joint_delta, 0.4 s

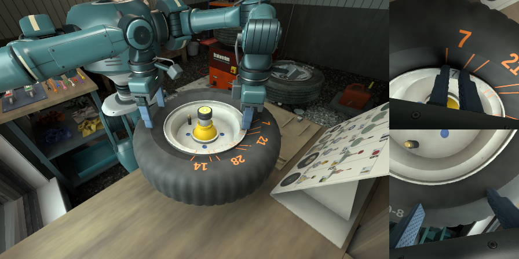R joints 98 24 -86 113 -80 94 -135, 356 -35 228, 0 0 -100, 71 -70 0, 90. L joints 99 29 -94 80 -82 92 -85, 533 146 215, 0 0 -100, 71 -70 0, 14. Torso joints 435. Base. Camera 780 -166 526, -64 39 -66, 56 83 -6

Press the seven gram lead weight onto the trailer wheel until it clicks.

R490499492499488493497500 L488499496497492489498495 B500500500
